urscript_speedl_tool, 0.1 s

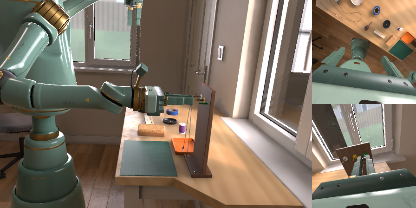R 99 170 688, 100 -1 9, 9 0 -100, 12. L -108 -44 1263, 0 100 0, 39 0 -92, 110. Camera 1279, 2 26 96, 100 -6 0

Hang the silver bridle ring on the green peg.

speedl(in_tool([-0.003, 0.002, 0.009, 0.00, 0.00, 0.00]), a=5) # right
rq_move(236) # right
speedl(in_tool([0.000, 0.000, 0.000, 0.00, 0.00, 0.00]), a=5) # left
rq_move(0) # left
